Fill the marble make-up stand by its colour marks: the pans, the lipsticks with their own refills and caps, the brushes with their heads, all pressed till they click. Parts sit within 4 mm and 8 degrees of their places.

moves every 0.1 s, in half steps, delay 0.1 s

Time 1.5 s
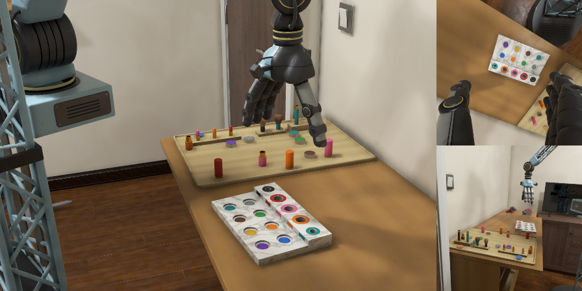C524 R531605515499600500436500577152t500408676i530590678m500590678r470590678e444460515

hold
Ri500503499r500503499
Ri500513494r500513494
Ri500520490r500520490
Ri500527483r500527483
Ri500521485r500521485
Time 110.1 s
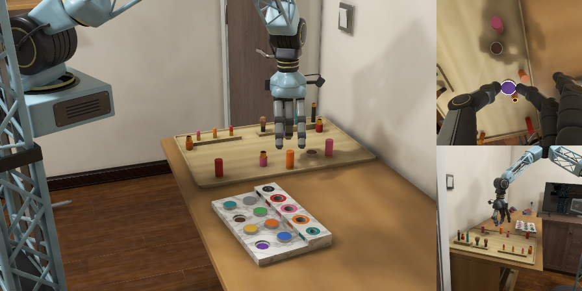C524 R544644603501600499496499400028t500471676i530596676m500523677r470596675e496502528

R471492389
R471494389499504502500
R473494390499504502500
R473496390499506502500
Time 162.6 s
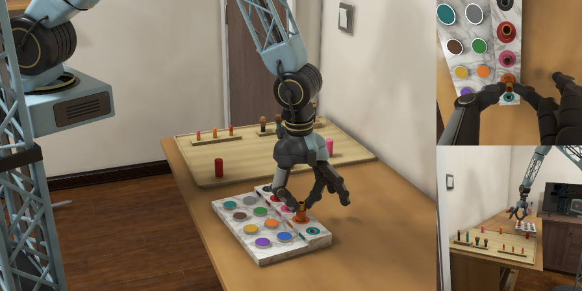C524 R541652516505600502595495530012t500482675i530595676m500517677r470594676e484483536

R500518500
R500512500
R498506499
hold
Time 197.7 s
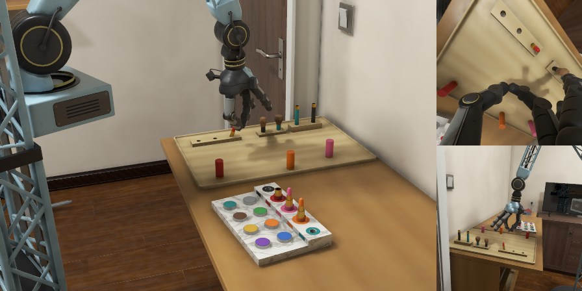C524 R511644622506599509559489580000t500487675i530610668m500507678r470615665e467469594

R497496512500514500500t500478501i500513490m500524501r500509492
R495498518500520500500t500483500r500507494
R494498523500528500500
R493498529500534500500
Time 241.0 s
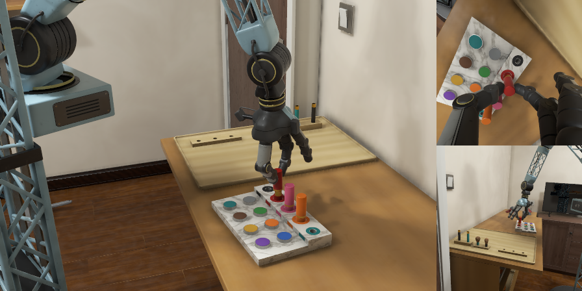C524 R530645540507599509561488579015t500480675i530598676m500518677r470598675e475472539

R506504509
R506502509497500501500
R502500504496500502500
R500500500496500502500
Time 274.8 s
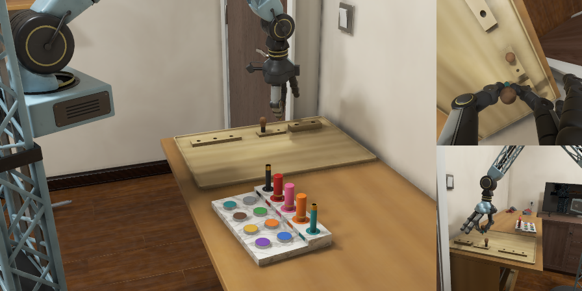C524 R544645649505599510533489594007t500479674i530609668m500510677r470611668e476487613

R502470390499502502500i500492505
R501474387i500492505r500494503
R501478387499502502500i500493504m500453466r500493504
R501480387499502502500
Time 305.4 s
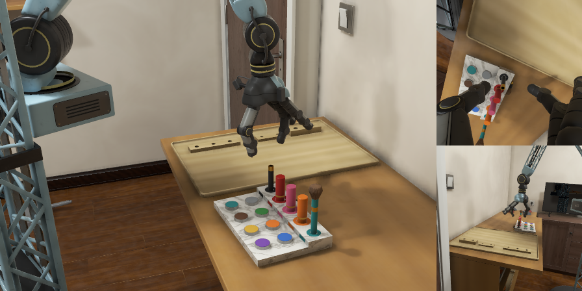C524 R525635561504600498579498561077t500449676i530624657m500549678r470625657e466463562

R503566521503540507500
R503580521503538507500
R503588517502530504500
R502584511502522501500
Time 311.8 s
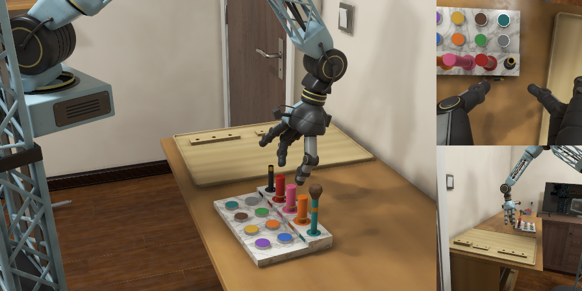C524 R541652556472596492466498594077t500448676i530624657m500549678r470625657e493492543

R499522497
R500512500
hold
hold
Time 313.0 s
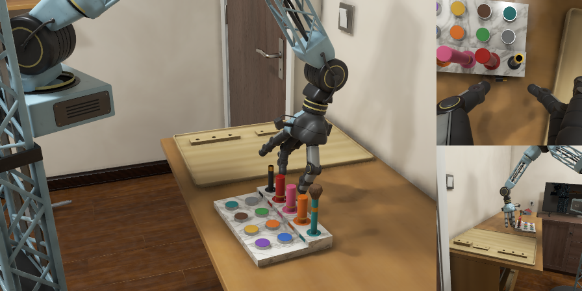C524 R542656553472596491464498593078t500448676i530624657m500549678r470625657e496496543

R513512456
R503520473
R495526489
R491530496
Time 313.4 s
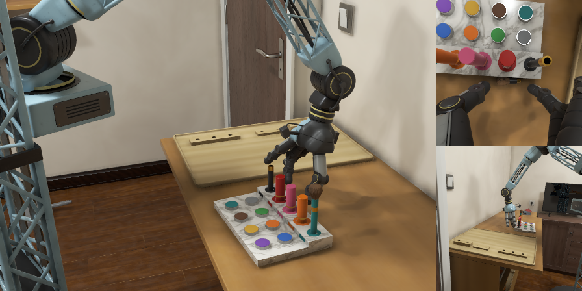C524 R544659546472596491464498593078t500448676i530624657m500549678r470625657e497499539

R491530499
R492524497
R494518498
R496512499
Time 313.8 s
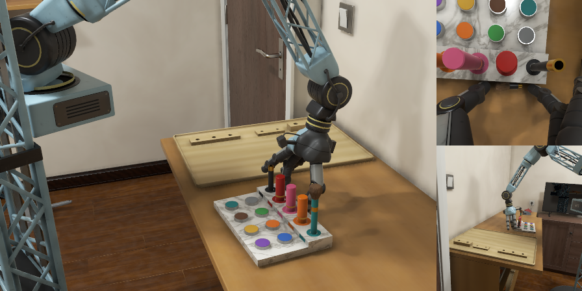C524 R542665546472596491464498593078t500448676i530624657m500549678r470625657e499502539

R497508501
hold
hold
hold
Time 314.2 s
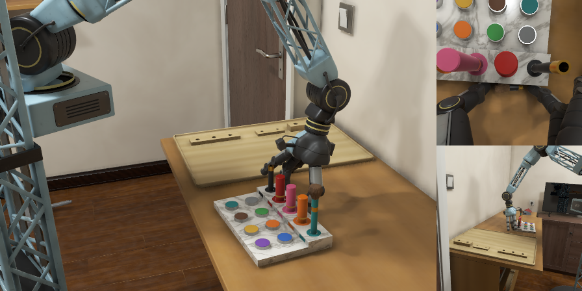C524 R542666546473596491464499593078t500448676i530624657m500549678r470625657e499503539

Rt500502500m500498500
Rt500505500m500495500
Rt500509500m500491500
Rt500507500m500495500
Rt500504500i500498501m500495500r500499501
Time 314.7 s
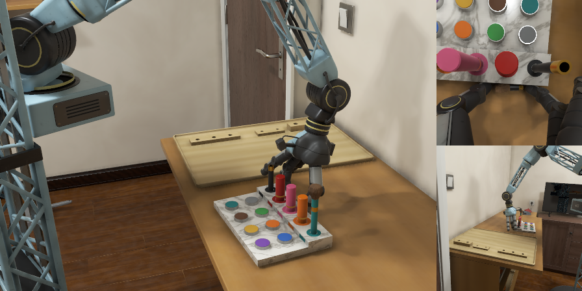C524 R542666545473596490464499593068t500452676i530624657m500543678r470625657e499503539

Rt500507499i500493506m500491499r500496504
Rt500509499i500492506m500488498r500491507
Rt500510499i500492506m500489498r500491507
Rt500510499i500492506m500490498r500492506
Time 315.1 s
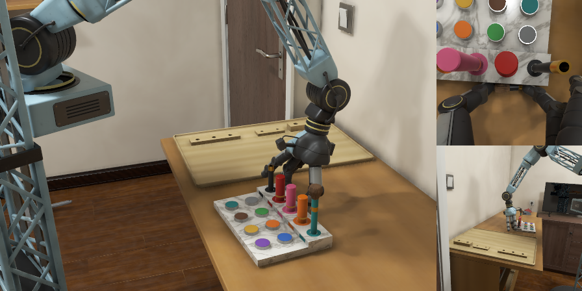C524 R542666545473596490463499593058t500456676i530617663m500537677r470618663e499503539

Ri500492505m500490498r500492506
Ri500492505m500489498r500492505
Ri500492505r500492505
Ri500492504r500492505
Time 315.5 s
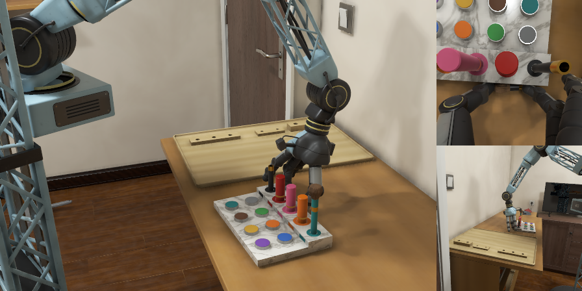C524 R542666545473596491463499593057t500457676i530608669m500537677r470608670e499503539

Ri500492504r500492505
R502498501i500493504
R505496503501502498500
R514494505502506497500i500496503r500499500
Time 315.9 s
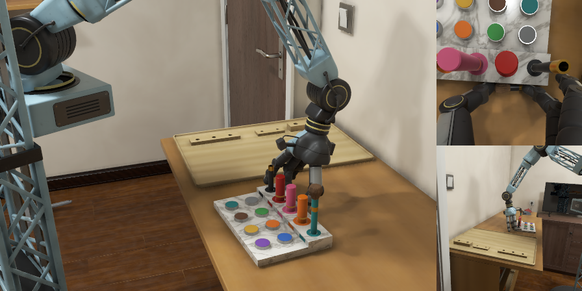C524 R542665546473596491464499593055t500458676i530599674m500536677r470600675e499503539

R520496506501508496500i500496502m500492499
R528498509500510493500t500507499m500492499r500499500
R537496513500512490500t500504500i500499500m500494500r500498500
R543498515501514488500t500503500i500505498m500496500r500501499
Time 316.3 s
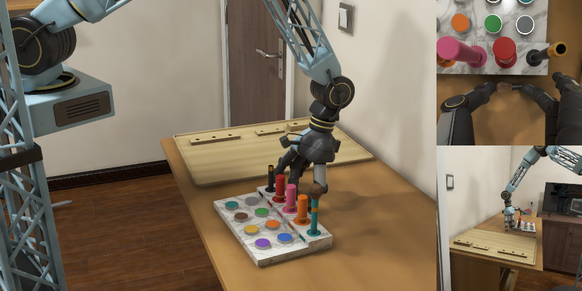C524 R547665547476597493469499595051t500461675i530595676m500535678r470598675e499502539

R548498515501516488500t500501500i500509496m500497499r500506497
R549498516502516487500i500511494m500498499r500510495
R548500518500516486500t500501500i500511493r500511494
R546500517500516486500i500511493m500499500r500510494
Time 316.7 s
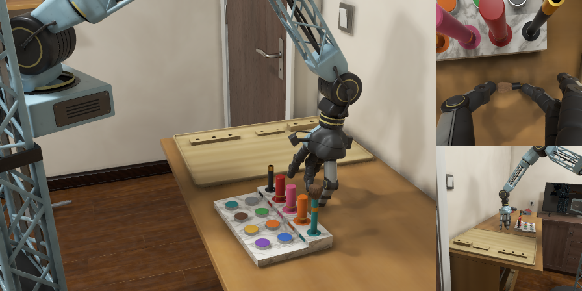C524 R557664550483599496480501598052t500461676i530604671m500536678r470605671e500503541

R542502516501514488500i500509494r500508494
R535504512501512491500t500501500i500507495r500507495
R528504509500510493500i500505496m500499500r500506496
R520504506500508493500i500505497r500505497
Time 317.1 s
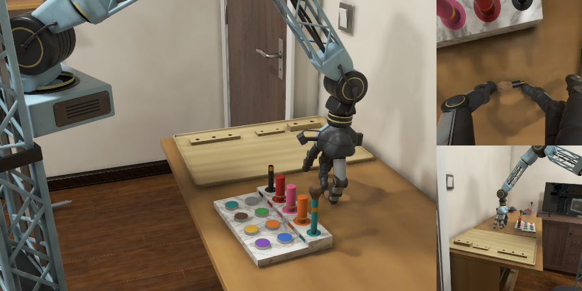C524 R565665553490599497490502599052t500461676i530615664m500536678r470616664e501505543

R512504503r500502498
R506504502t500499500i500507494m500502500r500506495
Rm500503500r500505496
Rt500495500m500506500r500505496
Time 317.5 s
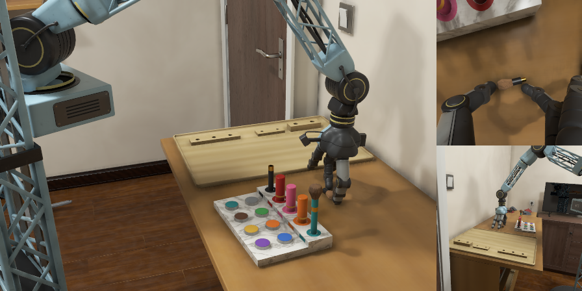C524 R568666554492600497493502600052t500461676i530621660m500536678r470619662e502506544

Rt500492500i500505496m500510500r500504496
Rt500490500m500510500
Rt500493500
Ri500501499m500503500r500505496
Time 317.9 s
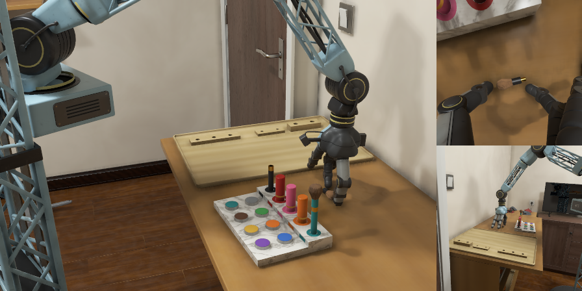C524 R568666554493600497492502600069t500453676i530625657m500546678r470621660e502506544

Rr500503497
Rr500503497
hold
hold
hold
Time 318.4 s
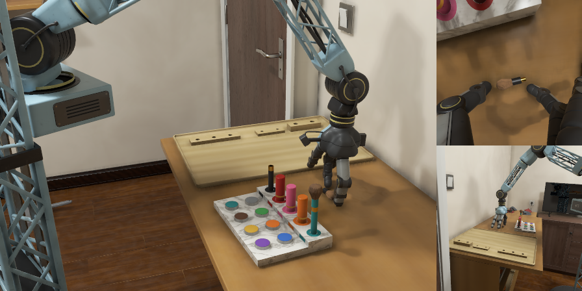C524 R568666554493600497492502600073t500451676i530625657m500547678r470624657e502506544

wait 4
R500490500
R500478500
R500458500
R497450501
R500462500
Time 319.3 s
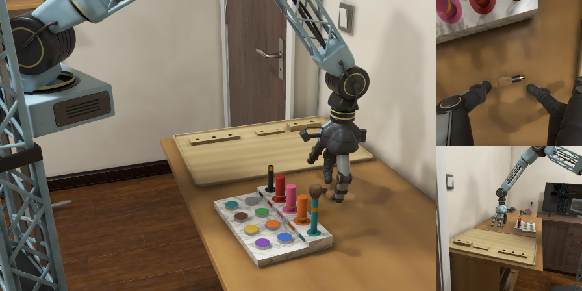C524 R568662554493600497492502600073t500451676i530625657m500547678r470624657e501503544

hold
hold
R500500500
hold
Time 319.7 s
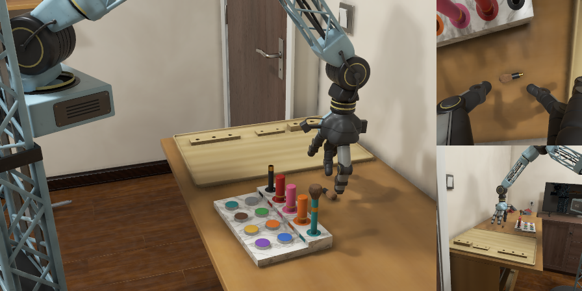C524 R568657554493600497492502600073t500451676i530625657m500547678r470624657e499500544

hold
R500500500500504500500t500502500m500498500
R500498500501506503500t500505500m500495500
R500496500501512506500t500509500m500491500
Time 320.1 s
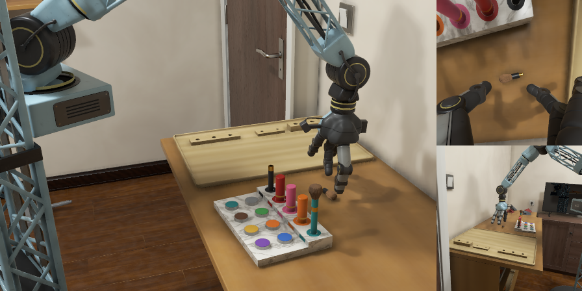C524 R568657554493600497493502600073t500451676i530625657m500547678r470624657e499500544

R501498498500516510500t500511500m500489500
R501498496501524513500t500512500m500489500
R501498496503528514500t500504500m500498500
R501498496503532517500t500509498i500497503m500486497r500497502
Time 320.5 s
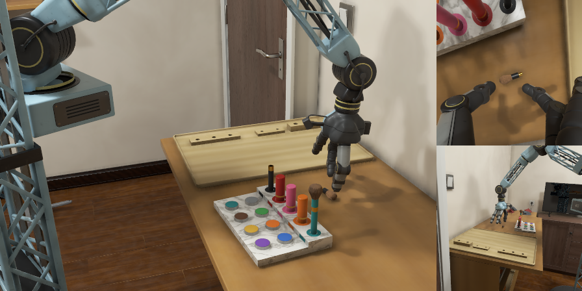C524 R567656554486599499505502600051t500461676i530625656m500536678r470624657e500502544

R501498496505534518500t500501500i500499500m500499500r500501500
R501500496508534517500t500504500m500497500r500501499
R500500493508534517500t500507499i500500499m500491499r500501500
R498498492509534516500t500519494i500499501m500472490r500495505
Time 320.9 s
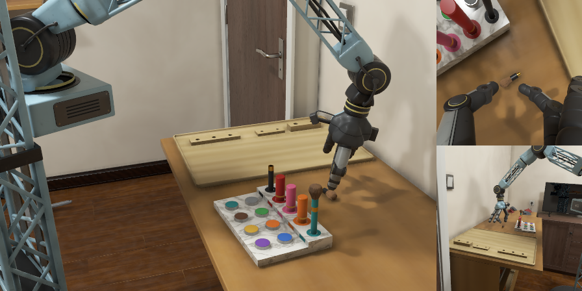C524 R567656553476597507528500596041t500466675i530621660m500530677r470624657e502508541

R499500494509534516500t500501501i500505496m500501501r500501500
R499500494512534515500t500496502i500504497r500501499
R500500493512534515500i500505496m500515505
R498500492513534513500i500503497r500502498
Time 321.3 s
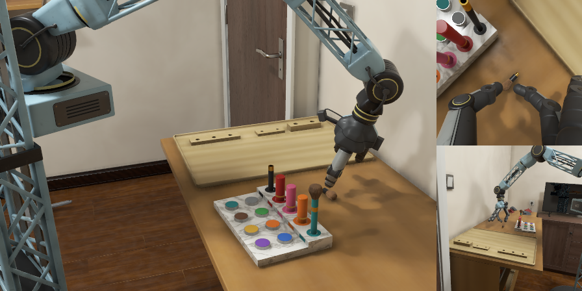C524 R567655552468593519550499587027t500473675i530622660m500523677r470623658e504513536

R498500492513536513500
R498500492514536512500i500502498
R497502493515534513500i500504497
R497500493517534511500
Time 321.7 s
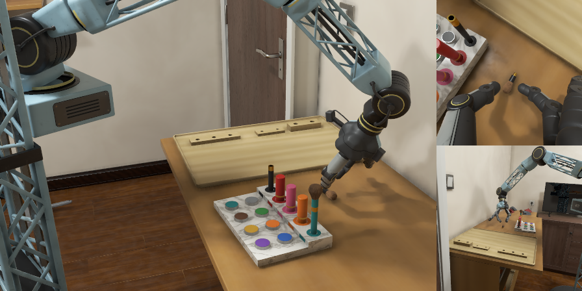C524 R567655551466587535570498571036t500469676i530622660m500528678r470623659e504518528

R497502493516534508500i500502498
R497500493516534508500
R496500492517532507500
R497500493515530506500
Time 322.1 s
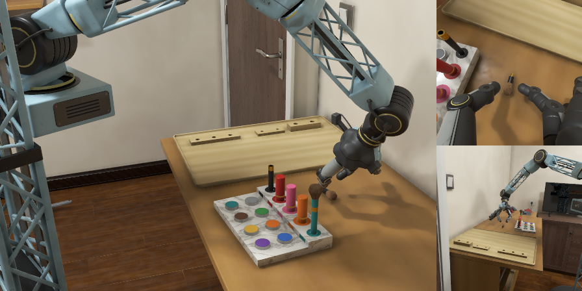C524 R567655550471580552585497552036t500469676i530625657m500528678r470623659e502521519

R496502495514526505500
R497502498511518502500
R497502498506512502500
hold
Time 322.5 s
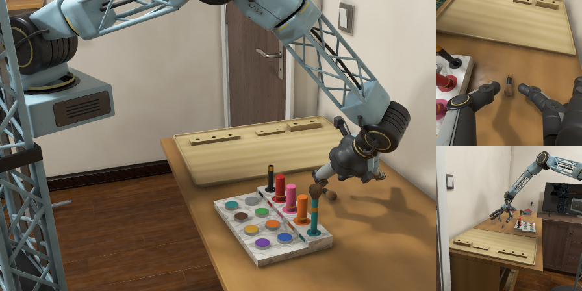C524 R566656549479574564593496536036t500469676i530625657m500528678r470623659e500523511

R500500500502504501500
hold
hold
hold
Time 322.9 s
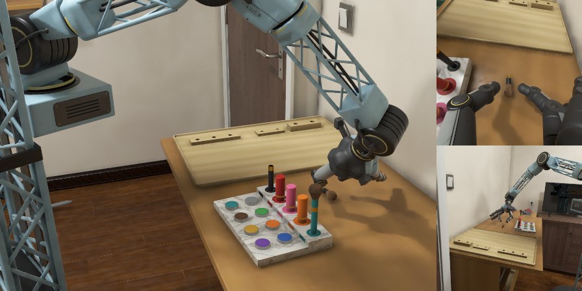C524 R566656549480573565594496533036t500469676i530625657m500528678r470623659e499523509

hold
hold
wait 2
R501510503500498500500
R502522504500496500500
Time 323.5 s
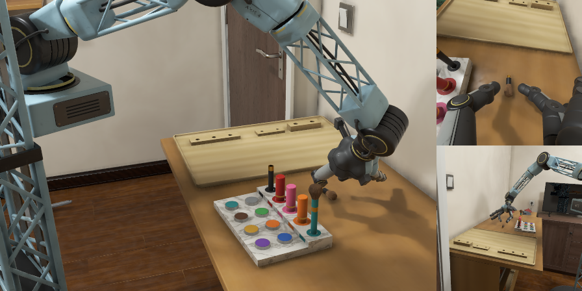C524 R566656549480573565594496533036t500469676i530625657m500528678r470623659e499523509

R502528504
R502524501
R500520500
R500522500
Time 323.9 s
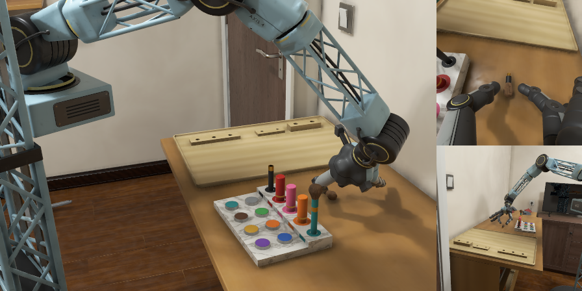C524 R567661550479573565594496534036t500469676i530625657m500528678r470623659e501527510

R500522500
R500520500
R500518500
R500514500
